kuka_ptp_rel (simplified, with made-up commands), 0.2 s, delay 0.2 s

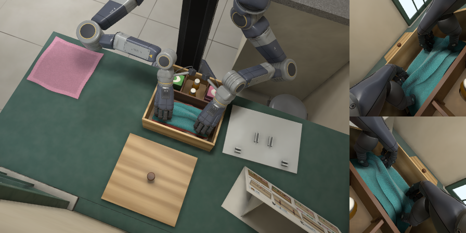R joints 18 76 -93 105 37 -77 72, 463 33 44, 5 0 -100, 94 33 5, 45, tips 15 19 124, 21 79 125, 4 78 126, -13 74 121, -28 77 109. L joints 67 54 -83 117 44 -73 20, 465 190 43, 5 0 -100, -94 35 -5, 43, tips 15 -20 124, 21 -77 125, 4 -80 125, -12 -75 121, -28 -76 109. Torso joints 501. Base. Camera 896 139 1130, -36 -6 -93, -32 94 7

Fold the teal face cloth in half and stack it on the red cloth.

R: PTP_REL {A1 -0.03, A2 -0.03, A3 -0.01, A4 0.09, A5 -0.05, A6 -0.09, A7 0.08}
R: GRIP(55.0)
R: SET_thumb({thumb_x 0.9, thumb_y -3.7, thumb_z -0.1})
R: SET_index({index_x -0.1, index_y 2.7, index_z 0.5})
R: SET_middle({middle_x 0.0, middle_y 2.5, middle_z -0.1})
R: SET_ring({ring_x 0.0, ring_y 2.5, ring_z 0.0})
R: SET_little({little_x 0.5, little_y 2.4, little_z 0.0})
L: PTP_REL {A1 0.22, A2 -0.08, A3 -0.10, A4 0.18, A5 -0.03, A6 -0.04, A7 -0.04}
L: GRIP(43.7)
L: SET_thumb({thumb_x -0.9, thumb_y 14.1, thumb_z 1.8})
L: SET_index({index_x 0.5, index_y -7.3, index_z 0.0})
L: SET_middle({middle_x 0.0, middle_y -3.9, middle_z 0.0})
L: SET_ring({ring_x 0.0, ring_y -6.5, ring_z 0.0})
L: SET_little({little_x 0.1, little_y -7.0, little_z 0.0})
